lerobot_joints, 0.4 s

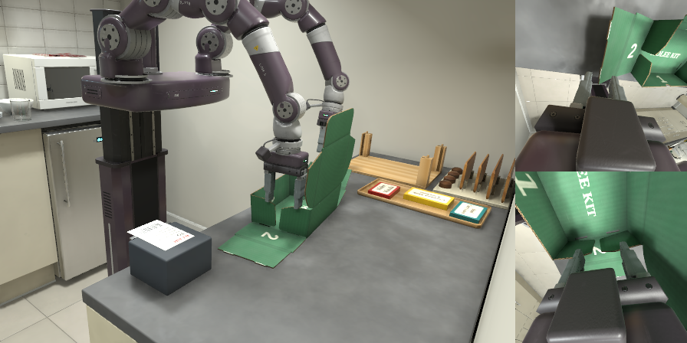R joints -9 52 31 66 0 30 -82, 512 -115 88, 1 0 -100, 100 3 1, 67. L joints 20 39 40 73 26 36 -40, 455 270 126, 0 -27 -96, 3 -96 27, 34. Torso joints 871. Base. Camera 896 -899 443, -48 82 -31, 85 52 5
{"right_j1.pos": -9.1, "right_j2.pos": 52.2, "right_j3.pos": 30.8, "right_j4.pos": 66.4, "right_j5.pos": -0.2, "right_j6.pos": 29.9, "right_j7.pos": -82.2, "right_grip.pos": 71, "left_j1.pos": 19.7, "left_j2.pos": 38.9, "left_j3.pos": 40.1, "left_j4.pos": 73.4, "left_j5.pos": 26.1, "left_j6.pos": 35.8, "left_j7.pos": -40.2, "left_grip.pos": 36, "t1.pos": 871.5, "forward.pos": 0.0, "left.pos": 0.0, "turn_left.pos": 0.0}

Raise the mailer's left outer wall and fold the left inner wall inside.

{"right_j1.pos": -9.1, "right_j2.pos": 53.8, "right_j3.pos": 31.0, "right_j4.pos": 65.6, "right_j5.pos": 0.1, "right_j6.pos": 29.7, "right_j7.pos": -82.6, "right_grip.pos": 73, "left_j1.pos": 23.0, "left_j2.pos": 42.8, "left_j3.pos": 40.4, "left_j4.pos": 70.7, "left_j5.pos": 25.3, "left_j6.pos": 34.8, "left_j7.pos": -43.0, "left_grip.pos": 36, "t1.pos": 870.6, "forward.pos": -0.1, "left.pos": -0.1, "turn_left.pos": 0.0}
